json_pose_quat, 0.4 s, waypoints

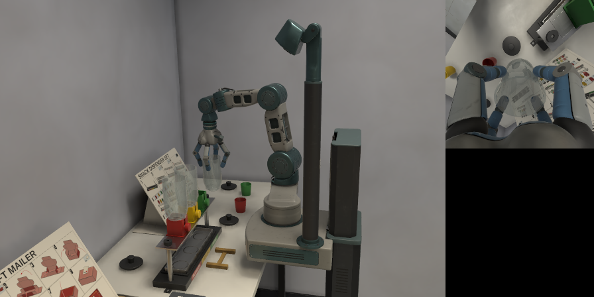R 406 -231 267, 0 -1 -100, 100 1 0, 77, tips 0 -48 157, 48 0 157, 0 48 157, -48 0 157. Base. Camera -183 1470 851, 29 -92 -28, -96 -29 -4
{"arm": {"position": [0.406, -0.231, 0.267], "rotation": [0.004, 0.704, 0.710, -0.004], "gripper": 0.077, "thumb": [0.000, -0.048, 0.157], "index": [0.048, 0.000, 0.157], "middle": [0.000, 0.048, 0.157], "ring": [-0.048, 0.000, 0.157]}, "base": [0.000, 0.000, 0.000]}

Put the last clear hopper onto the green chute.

{"arm": {"position": [0.401, -0.110, 0.342], "rotation": [-0.002, 0.530, 0.848, -0.001], "gripper": 0.062, "thumb": [0.000, -0.032, 0.153], "index": [0.024, 0.000, 0.150], "middle": [0.000, 0.025, 0.151], "ring": [-0.025, 0.000, 0.151]}}
